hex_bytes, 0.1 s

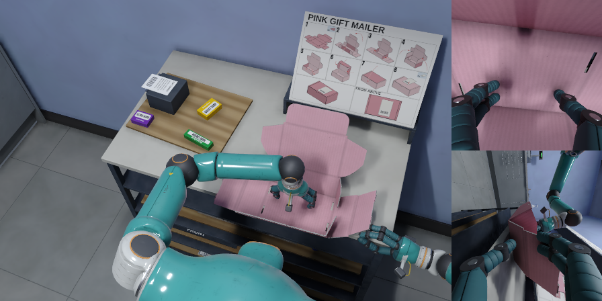R 301 1225 585, -90 3 44, -2 -100 1, 33, tips 0 -26 145, 12 24 146, -12 24 147. L 115 1259 738, 8 98 18, -96 3 29, 88, tips 0 53 146, 12 -52 147, -12 -52 147. Base. Camera 2129, -6 80 60, 100 8 0

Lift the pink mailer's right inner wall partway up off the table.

76986D8A2835854802BB68008008008008008008008008008008008008008008004B7800800800800800800800800800800800800
